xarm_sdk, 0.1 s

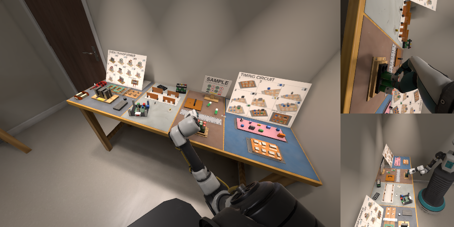R 423 -434 76, -7 -76 -65, 100 -10 1, 6, tips 15 32 125, 15 60 126, 7 45 63, -10 42 57, -22 41 51. Base. Head -30 38. Camera 106 -46 567, 63 -39 -67, -50 -87 4
arm.set_servo_cartesian([422.9, -433.7, 75.9, 179.5, 49.4, 84.0])
arm.set_gripper_position(52)
arm.move_thumb(15.2, 31.7, 124.6)
arm.move_index(15.5, 60.2, 125.6)
arm.move_middle(6.7, 45.1, 63.1)
arm.move_ring(-10.4, 42.4, 56.8)
arm.move_little(-21.8, 41.3, 51.4)
base.move(0.0, 0.0, 0.0)
head.move(-30.0, 38.0)

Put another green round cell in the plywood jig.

arm.set_servo_cartesian([422.8, -434.2, 74.5, 179.5, 49.3, 84.0])
arm.set_gripper_position(0)
arm.move_thumb(15.4, 40.2, 122.5)
arm.move_index(16.6, 52.6, 123.6)
arm.move_middle(6.6, 45.1, 63.1)
arm.move_ring(-10.6, 42.4, 56.8)
arm.move_little(-21.0, 40.5, 51.9)
base.move(0.1, -0.1, 0.0)
head.move(-29.9, 38.0)
